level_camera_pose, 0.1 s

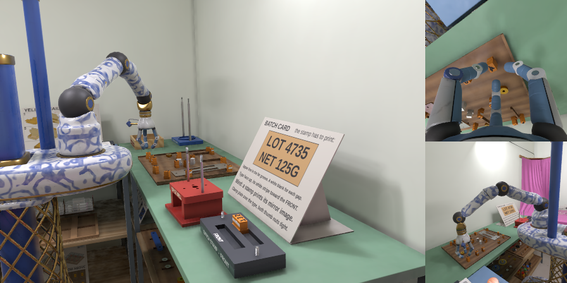R -341 350 1797, 0 100 -1, 62 0 78, 35, tips 0 -25 146, 22 13 147, -22 13 147. Base. Camera 422, -1 18 98, 100 3 0
R415588699500600499562500578035t500500500i500500500m500500500 B500500500

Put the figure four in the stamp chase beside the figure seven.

R415589699500600499562500578035t500501500i501500500
